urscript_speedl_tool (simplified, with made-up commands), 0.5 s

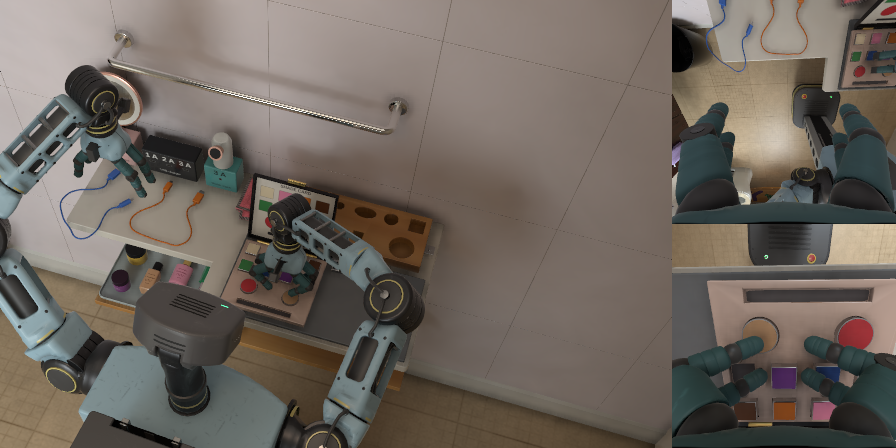R -32 1502 901, -6 98 -19, -96 0 28, 35, tips 19 -25 110, 19 25 110, -19 25 109, -19 -25 109. L -354 1204 962, 0 100 0, 95 0 -32, 112, tips 19 66 131, 19 -66 131, -19 -66 131, -19 66 131. Base. Camera 1525, 5 81 58, 100 -6 0

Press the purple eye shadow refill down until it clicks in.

right: speedl(in_tool([-0.004, 0.000, -0.013, 0.01, 0.09, 0.00]), a=5)
right: rq_move(223)
right: set_thumb([0.000, 0.023, -0.005])
right: set_index([0.000, -0.024, -0.005])
right: set_middle([0.000, -0.024, -0.004])
right: set_ring([0.000, 0.025, -0.004])
left: speedl(in_tool([0.000, 0.000, 0.000, 0.00, 0.00, 0.00]), a=5)
left: rq_move(0)
left: set_thumb([0.000, 0.000, 0.000])
left: set_index([0.000, 0.000, 0.000])
left: set_middle([0.000, 0.000, 0.000])
left: set_ring([0.000, 0.000, 0.000])
set_base([0.000, 0.000, 0.000])
